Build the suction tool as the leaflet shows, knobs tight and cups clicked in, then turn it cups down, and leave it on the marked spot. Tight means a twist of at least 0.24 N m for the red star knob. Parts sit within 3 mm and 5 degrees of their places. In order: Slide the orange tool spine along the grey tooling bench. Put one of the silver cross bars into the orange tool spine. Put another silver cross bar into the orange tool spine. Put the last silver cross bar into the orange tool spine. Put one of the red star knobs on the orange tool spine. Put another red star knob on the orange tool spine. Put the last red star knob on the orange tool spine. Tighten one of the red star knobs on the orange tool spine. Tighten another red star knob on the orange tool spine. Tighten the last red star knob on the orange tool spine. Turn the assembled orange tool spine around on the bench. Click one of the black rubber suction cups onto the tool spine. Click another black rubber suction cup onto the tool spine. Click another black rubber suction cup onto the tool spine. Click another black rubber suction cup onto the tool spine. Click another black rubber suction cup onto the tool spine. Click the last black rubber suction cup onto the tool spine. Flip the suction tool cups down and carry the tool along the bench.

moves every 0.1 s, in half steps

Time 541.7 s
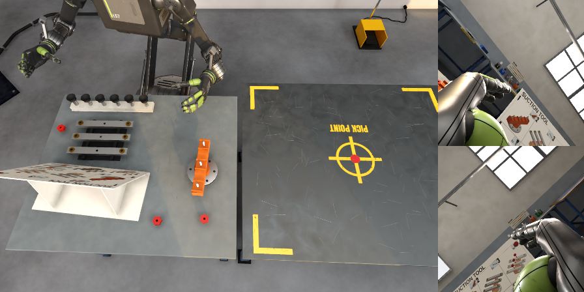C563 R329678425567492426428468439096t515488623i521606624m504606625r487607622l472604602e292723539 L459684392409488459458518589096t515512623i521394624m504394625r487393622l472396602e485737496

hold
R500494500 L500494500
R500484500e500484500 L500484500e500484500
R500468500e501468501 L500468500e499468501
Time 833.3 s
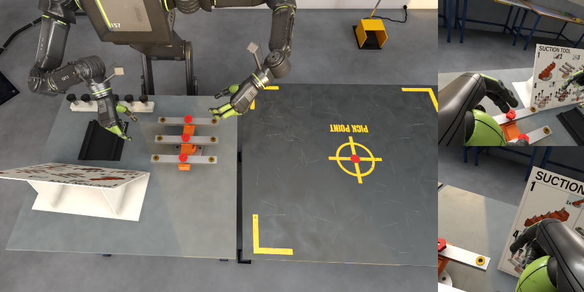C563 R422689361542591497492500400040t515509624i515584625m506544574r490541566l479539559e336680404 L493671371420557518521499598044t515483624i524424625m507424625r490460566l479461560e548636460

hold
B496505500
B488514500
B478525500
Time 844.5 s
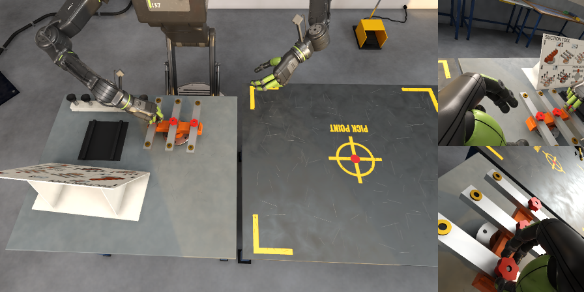C563 R429717388500600500600500499025t517527624i525566625m506566625r490543556l478541551e348660434 L527671399420557518521499598044t515483624i524424625m507424625r490460566l479461560e582636488

hold
hold
hold
R499498501500500500500
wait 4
Rt498515496i498492498m500494498
Rt501500500i500499500m500499500
Rt500498500i500502500m500502500
Rt500496500i500504500m500504500
Rt499491500i500510500m500511500r500499502l500499501
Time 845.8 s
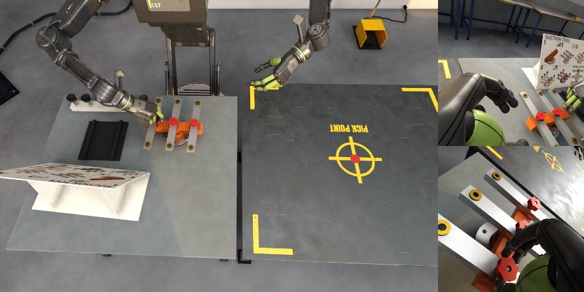C563 R430717388500600500600500499030t517523624i525568625m506568625r490543556l478541551e348660434 L527671399420557518521499598044t515483624i524424625m507424625r490460566l479461560e582636487

Rt498489500i499511500m500511500r500498504l500499504
Rt498493500i499508500m500507500r500499503l500499503
Rt499498500i499503500r500499506l501499505
Rl501499504
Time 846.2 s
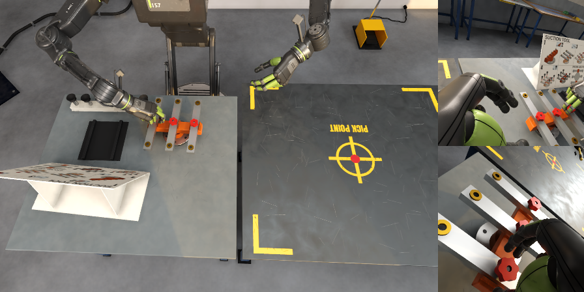C563 R429717388500600500600500499049t515514624i524578625m506578625r490541561l478540555e348660434 L527671399420557518521499598044t515483624i524424625m507424625r490460566l479461560e582636488

Rr500499505l501499504
Rr500500502
Rr500500502
R499486501t500499500i500501500m500501500l500500501
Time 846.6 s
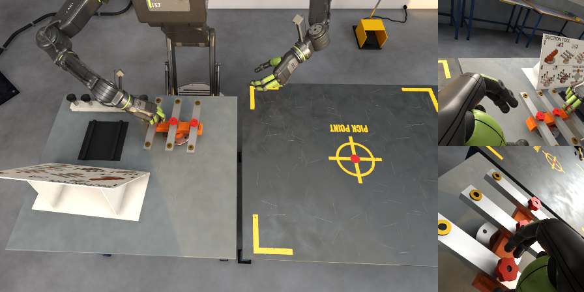C563 R429718388500600500600500499049t515515624i524578625m506578625r490540565l479539559e348660434 L527671399420557518521499598044t515483624i524424625m507424625r490460566l479461560e582636488

R500464503
R496452510500506500500t500498500i500503500m500503500
R490454521500516500500i500502500
R483468531500526500500
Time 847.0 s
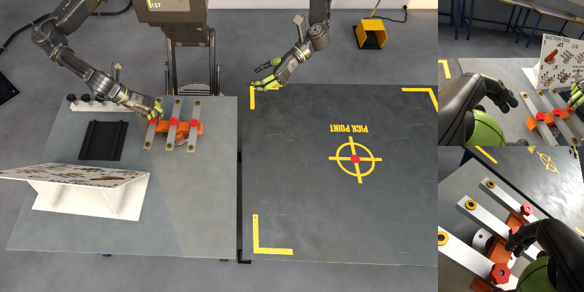C563 R429709390500600500600500494053t515513624i524581625m506581625r490541566l478539560e345656435 L527671398420557518521499598044t515483624i524424625m507424625r490460566l479461560e582636488

R480488537500532500500
R479502538500534500500
R480510537500534500500
R480512537500534500500
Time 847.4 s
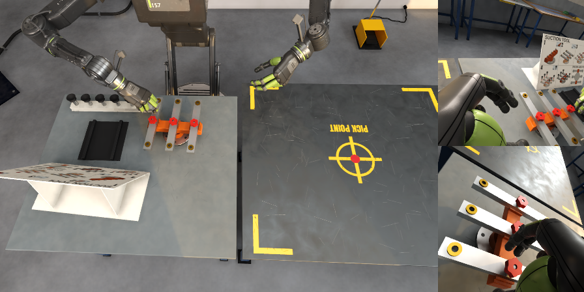C563 R425709398500600500595500469053t515513624i524581625m506581625r490541566l478539560e336655442 L527671399420557518521499598044t515483624i524424625m507424625r490460566l479461560e582636488

R479510538500532500500
R480510540500532500500
R480510540500534500500e479502530
R479510538500534500500e478502531
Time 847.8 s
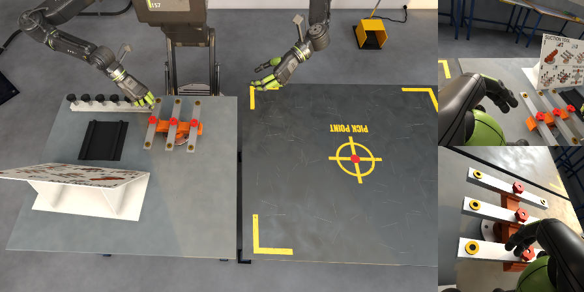C563 R421711406500600500585500447053t515513624i524581625m506581625r490541566l478539560e330655450 L527671399420557518521499598044t515483624i524424625m507424625r490460566l479461560e582636487

R480510537500534500500
R482512538500534500500
R479510538499534501500
R479510538499534501500
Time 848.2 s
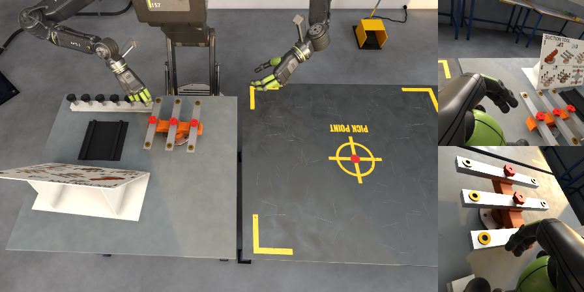C563 R417714414500600500568500427053t515513624i524581625m506581625r490541566l478539560e327658456 L527671399420557518521499598044t515483624i524424625m507424625r490460566l479461560e582636487

R480510537500534500500
R485508530500526500500
hold
R496500504500502500500
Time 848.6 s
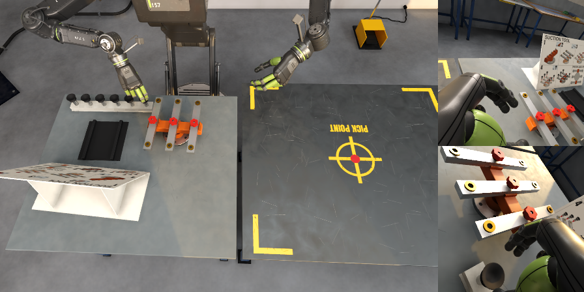C563 R414715420500600500554500416053t515513624i524581625m506581625r490541566l478539560e326661460 L527671399420557518521499598044t515483624i524424625m507424625r490460566l479461560e582636487

R499498501
hold
R499504496
R499516484
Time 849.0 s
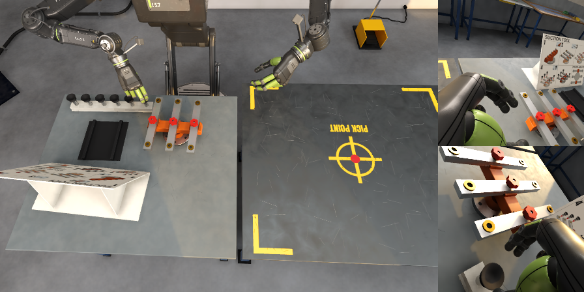C563 R414716419500600500554500416053t515513624i524581625m506581625r490541566l478539560e326661460 L527671399420557518521499598044t515483624i524424625m507424625r490460566l479461560e582636487

R499528490
R499538510
R497540523
R496536518
